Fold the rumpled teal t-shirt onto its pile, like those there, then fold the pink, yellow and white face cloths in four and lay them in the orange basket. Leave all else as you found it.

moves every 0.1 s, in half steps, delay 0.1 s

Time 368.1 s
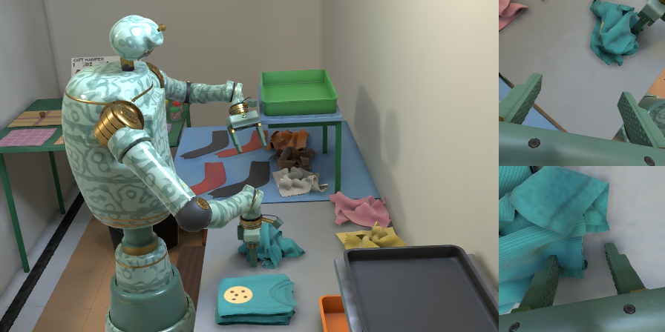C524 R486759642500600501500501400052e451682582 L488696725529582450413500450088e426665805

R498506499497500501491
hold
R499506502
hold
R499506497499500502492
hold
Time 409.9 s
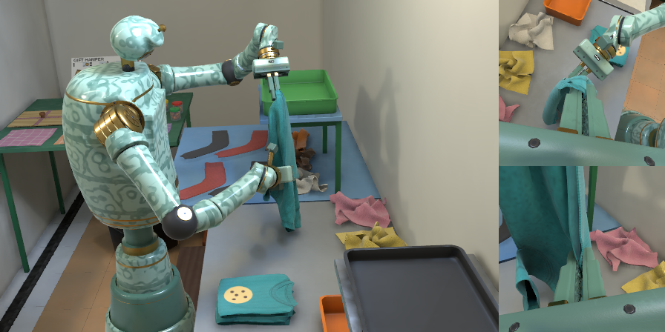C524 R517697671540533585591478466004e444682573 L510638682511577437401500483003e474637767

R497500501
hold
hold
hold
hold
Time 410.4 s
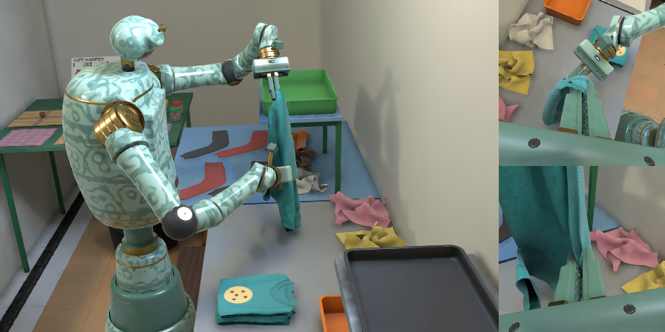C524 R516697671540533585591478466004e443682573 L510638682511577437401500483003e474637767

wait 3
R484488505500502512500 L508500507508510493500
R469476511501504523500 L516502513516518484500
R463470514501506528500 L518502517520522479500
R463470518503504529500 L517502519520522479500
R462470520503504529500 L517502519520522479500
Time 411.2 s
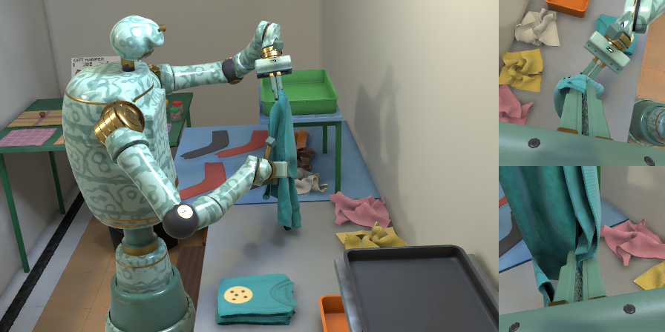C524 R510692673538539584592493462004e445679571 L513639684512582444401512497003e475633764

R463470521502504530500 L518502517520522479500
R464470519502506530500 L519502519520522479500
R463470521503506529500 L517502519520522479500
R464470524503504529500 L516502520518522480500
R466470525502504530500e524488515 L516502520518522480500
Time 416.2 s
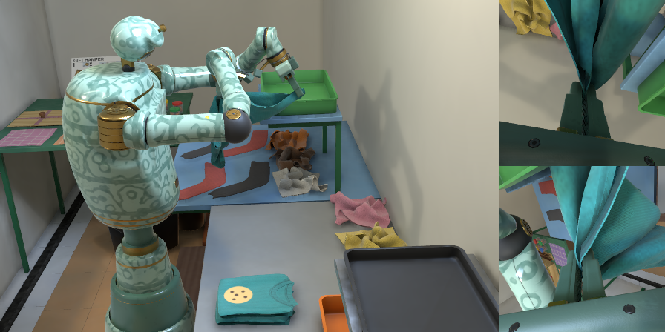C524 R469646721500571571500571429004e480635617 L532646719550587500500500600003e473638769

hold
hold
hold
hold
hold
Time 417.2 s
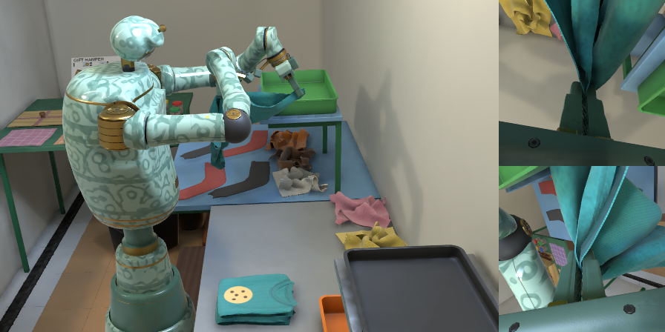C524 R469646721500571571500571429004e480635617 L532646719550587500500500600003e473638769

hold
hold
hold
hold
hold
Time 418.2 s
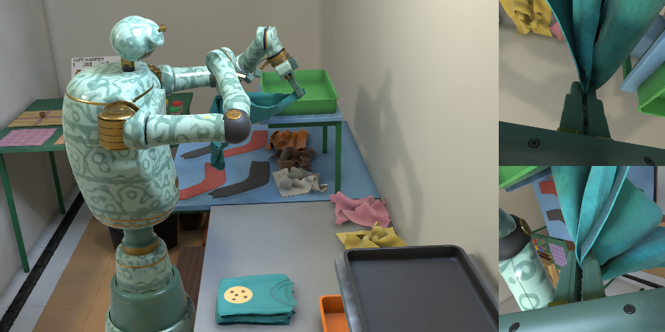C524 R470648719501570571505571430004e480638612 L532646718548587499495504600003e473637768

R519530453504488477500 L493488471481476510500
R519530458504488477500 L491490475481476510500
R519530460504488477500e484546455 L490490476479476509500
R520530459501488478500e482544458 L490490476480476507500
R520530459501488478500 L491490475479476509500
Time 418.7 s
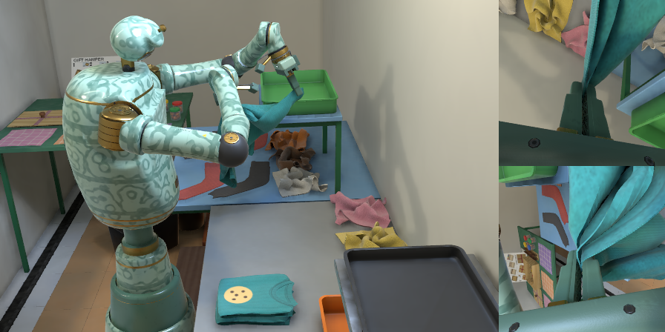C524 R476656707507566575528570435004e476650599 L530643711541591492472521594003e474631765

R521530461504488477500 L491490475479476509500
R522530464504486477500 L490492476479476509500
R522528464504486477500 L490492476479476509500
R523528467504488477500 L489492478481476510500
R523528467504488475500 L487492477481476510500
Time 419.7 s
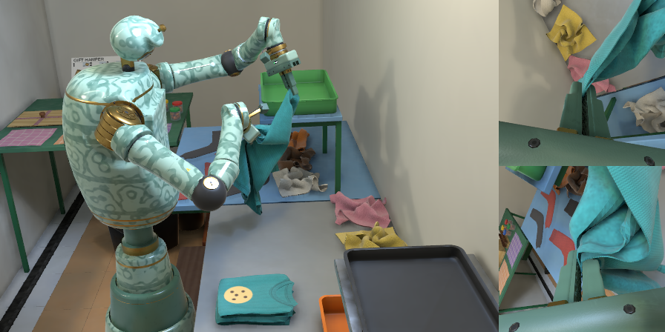C524 R488671690515557581568554450004e462668581 L525640698534591475432542561003e474627764

R534534471498494470500 L480496478480478521500
R539536471498496470500 L478496477480478521500
R540538472497496471500 L478496477481478519500e501504498
R540538472499494472500 L477496476481478519500
R543538471500494470500 L475498475480478521500
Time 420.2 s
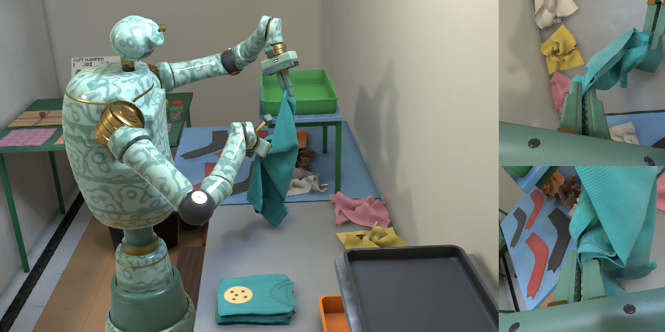C524 R497681682524552582582534454004e454674575 L520640692524591465415537537003e475626764

R542536473498496470500 L474496477480478521500
R541536475498496470500e474522497 L475496479481478519500
R540534476498496470500e478522499 L477496480481478519500
R538530477498496470500e482518499 L478496481480478521500
R534526480497494471500e486516501 L480496482480480521500
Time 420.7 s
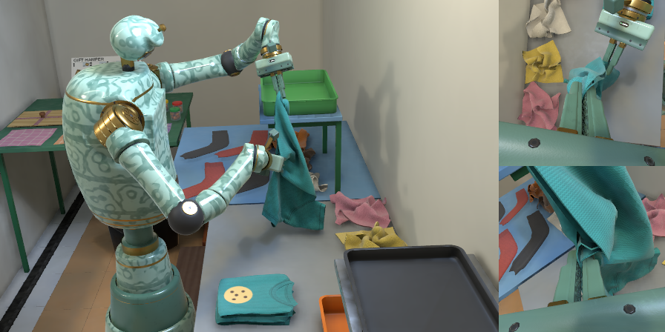C524 R509691675533545583591510459004e447680573 L514639686516587453404525512003e474628765

R527522483497494471500e486514504 L484496484480480521500
R523518487498496470500 L486496488480478521500
R516512491498496470500 L490496490481478519500
R510506494499494472510 L492496493481480517500
R505502498498496483500 L496496495489488512500
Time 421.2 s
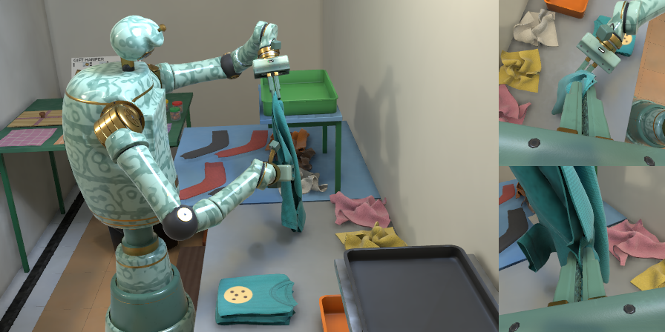C524 R516696671539536585592485464004e443684574 L510638682512579440401506489003e473631768

hold
L500498500499500502500
hold
hold
hold
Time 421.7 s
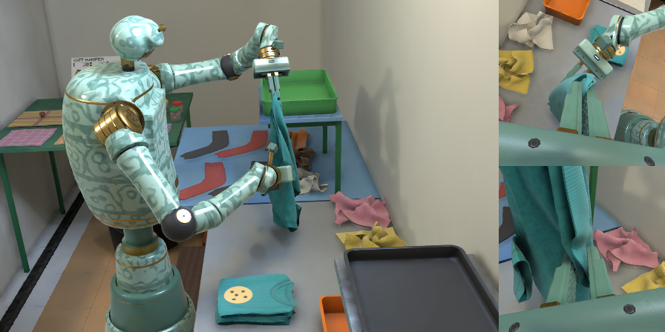C524 R517697671540534585591478466014e443684574 L510638682510577437401500483003e473632769

hold
hold
hold
hold
hold
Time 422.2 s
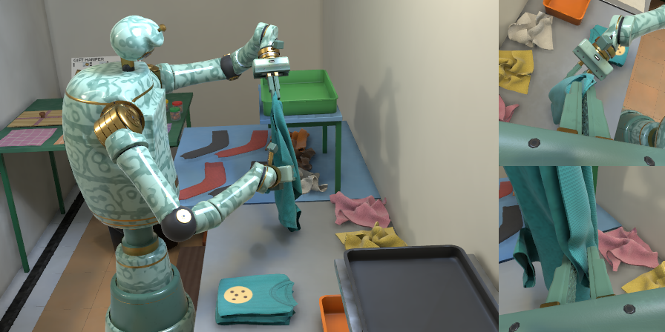C524 R517697671540534585591478466014e443684574 L510638682510577437401500483003e473632769

hold
hold
hold
hold
hold
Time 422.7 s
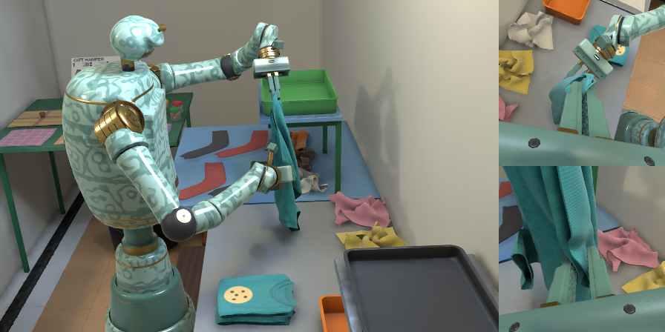C524 R517697671540534585591478466014e443684574 L510638682510577437401500483003e473632769

hold
hold
hold
hold
hold
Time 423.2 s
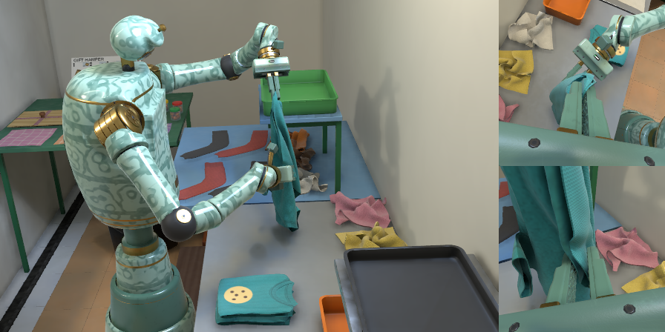C524 R517697671540534585591478466014e443684574 L510638682510577437401500483003e473632769

hold
hold
hold
hold
hold
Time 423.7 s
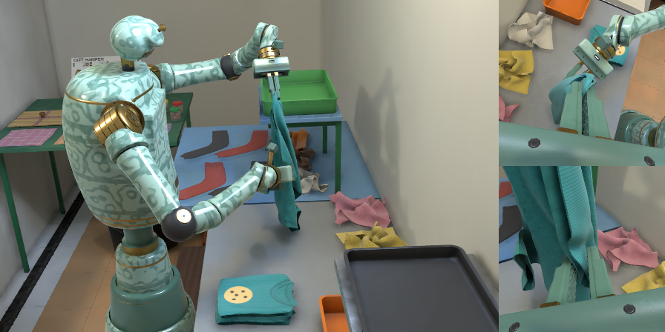C524 R517697671540534585591478466014e443684574 L510638682510577437401500483003e473632769

hold
hold
hold
hold
hold
hold
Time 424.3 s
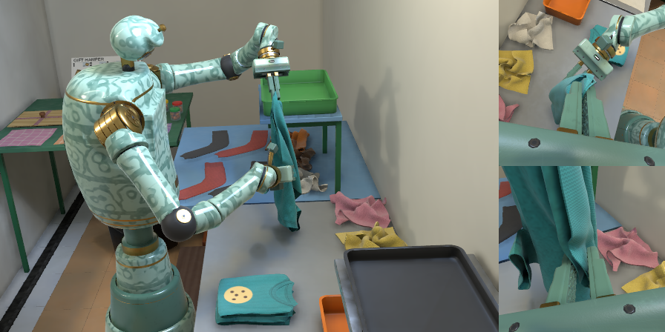C524 R517697671540534585591478466014e443684574 L510638682510577437401500483003e473632769

hold
hold
hold
hold
hold
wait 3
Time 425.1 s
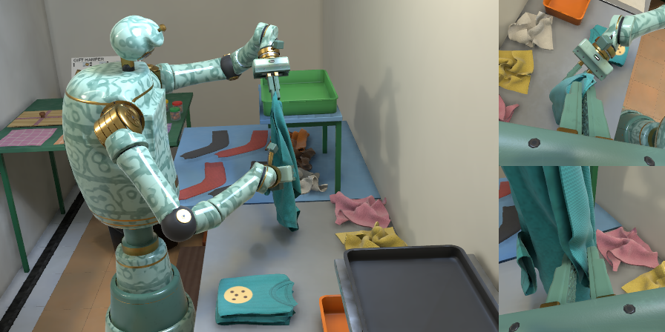C524 R517697671540534585591478466014e443684574 L510638682510577437401500483003e473632769

hold
hold
hold
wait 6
R498498499501500498513
hold
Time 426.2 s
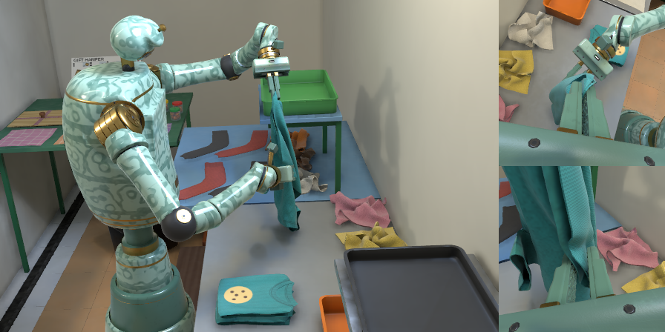C524 R517697671540533585591478466014e443684574 L510638682510577437401500483003e473632769

R500500500500500500500
hold
hold
R504496497
R510494494
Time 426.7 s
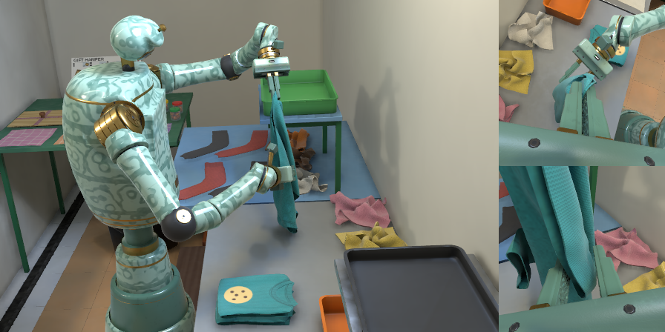C524 R517697671540533585591478466027e442684574 L510638682510577437401500483003e473632769

R519492490
R525492488
R518492492
hold
hold
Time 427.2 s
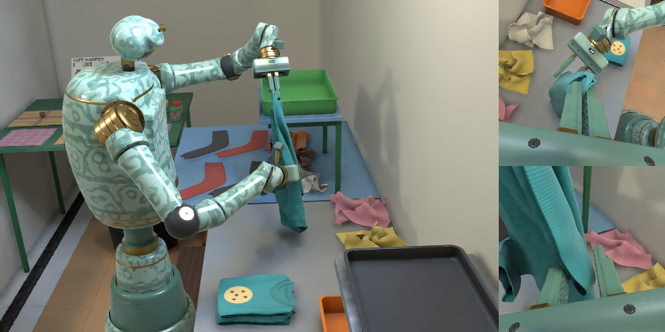C524 R521695669540533585591478466027e445683575 L510638682510577437401500483003e473632769

R498500499
hold
hold
hold
hold
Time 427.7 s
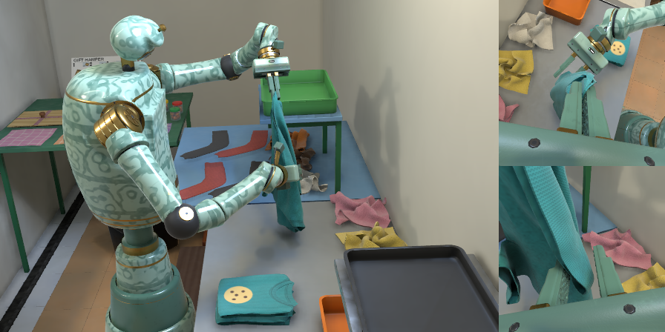C524 R521695669540533585591478466027e445683575 L510638682510577437401500483003e473632769

hold
hold
hold
hold
hold
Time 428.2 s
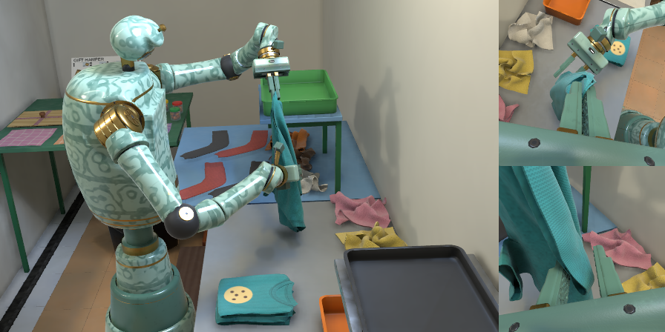C524 R521695669540533585591478466027e445683575 L510638682510577437401500483003e473632769

hold
hold
hold
hold
hold
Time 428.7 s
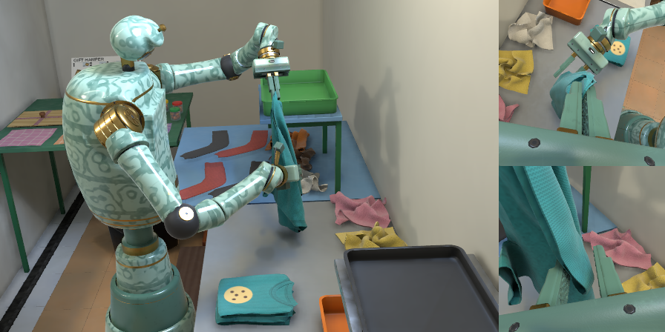C524 R521695669540533585591478466027e445683575 L510638682510577437401500483003e473632769

hold
hold
hold
hold
hold
hold
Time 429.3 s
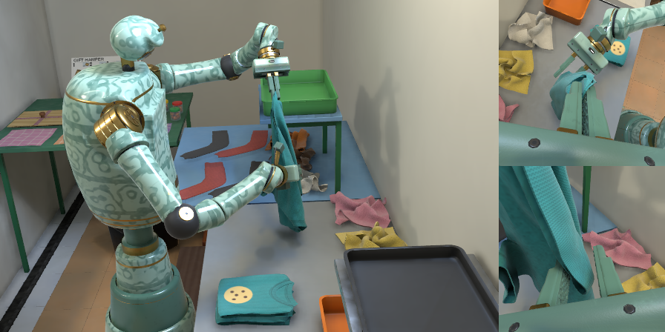C524 R521695669540533585591478466027e445683575 L510638682510577437401500483003e473632769

hold
hold
hold
hold
hold
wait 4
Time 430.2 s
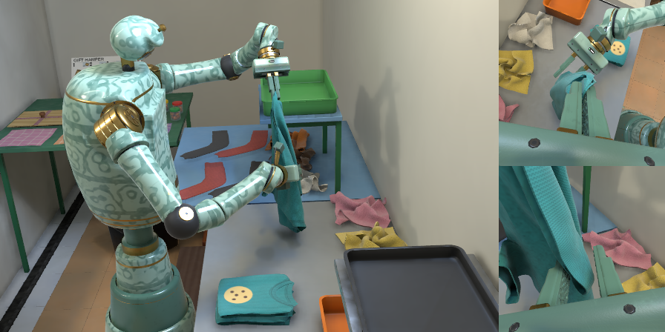C524 R521695669540533585591478466027e445683575 L510638682510577437401500483003e473632769

hold
hold
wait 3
R496498491
R493496483
R493496485
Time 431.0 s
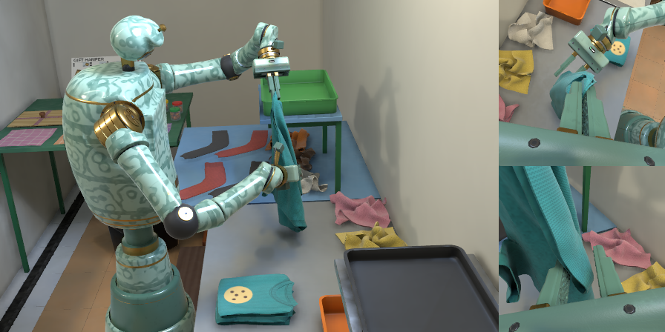C524 R521695668540533585591478466027e444683574 L510638682510577437401500483003e473632769

R492498489500500500491
R491500495
R488500500500500500484
R487500502
R489500503500500500495
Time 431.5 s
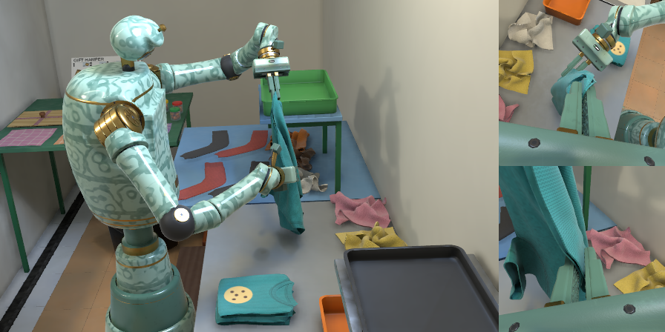C524 R519695666540533585591478466009e442682572 L510638682510577437401500483003e473632769

R492502502
R492502502
hold
hold
hold
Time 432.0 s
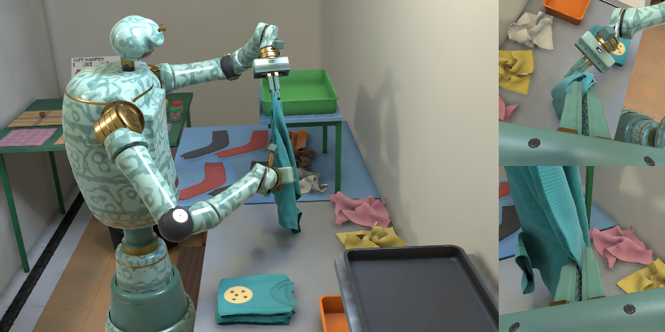C524 R517695666540533585591478466003e441683571 L510638682510577437401500483003e473632769

hold
hold
R499498497
hold
hold
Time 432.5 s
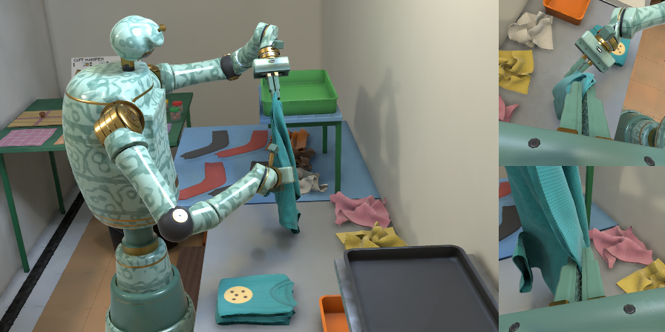C524 R517695666540533585591478465003e441682571 L510638682510577437401500483003e473632769

hold
hold
hold
hold
hold
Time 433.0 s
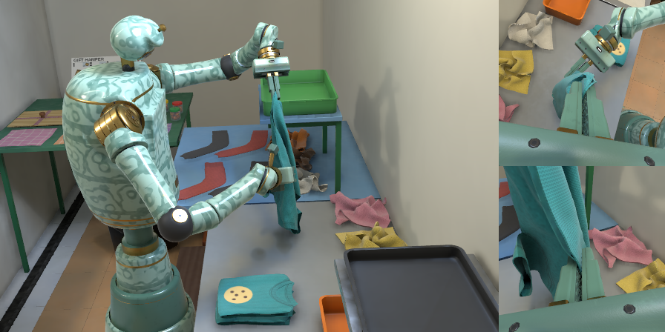C524 R517695666540533585591478466003e441682571 L510638682510577437401500483003e473632769

hold
hold
hold
hold
hold
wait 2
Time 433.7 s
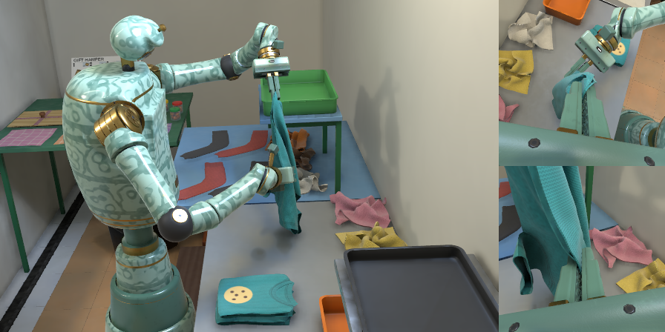C524 R517695666540533585591478466003e441682571 L510638682510577437401500483003e473632769

hold
R484486509500502512500 L505502507508508490500
R467474519501504523500 L512502516516518484500
R459470521501506528500 L515502519519522481500
R458468523503506529500 L516502520520522479500
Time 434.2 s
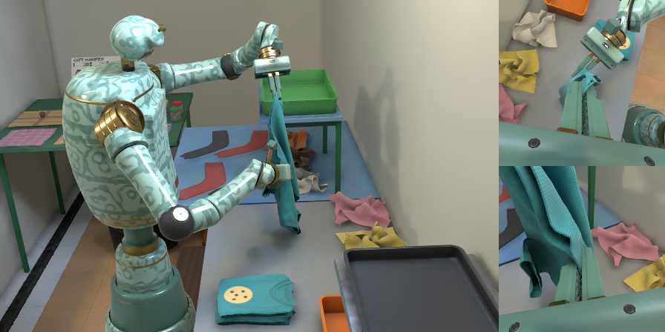C524 R514693668539537584592485464003e442681570 L511638683511580440401506490003e473631769

R459468521503504529500 L517502519520522479500
R461468522502504530500 L519502519520522479500
R460470524502504530500 L519504519520522479500
R458470523502504530500 L517502519520522479500
R458468523503504529500 L516502520520522479500
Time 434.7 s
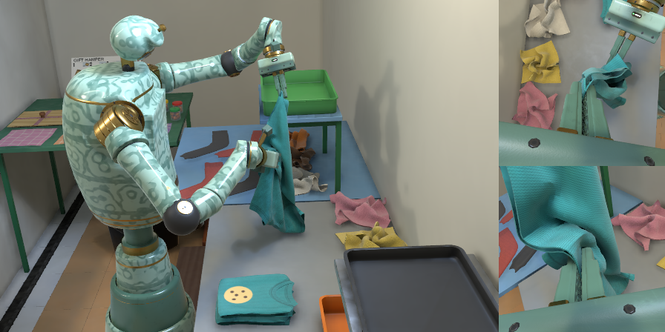C524 R502684674532546583590513458003e447675569 L517639689516588454405526516003e474627765

R458468523503506529500 L516502520519522478500
R458468523502506530500 L519502519518522480500
R458468523502504530500 L519500519519522481500
R459468521503504529500 L517500519520522479500
R459468521503504529500 L518502517520522479500
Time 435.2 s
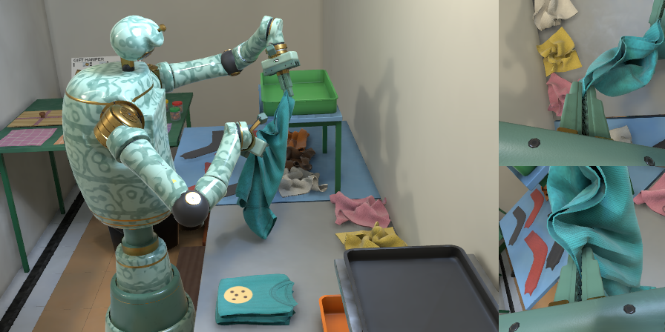C524 R493676679524552582582535454003e452671571 L521640694524591465415537538003e474627764

R458468523500506530500 L518502517520522479500
R461470522501504528500 L518500517518520480500
R475480512502502517500 L511500513511512488500
R491492504
hold
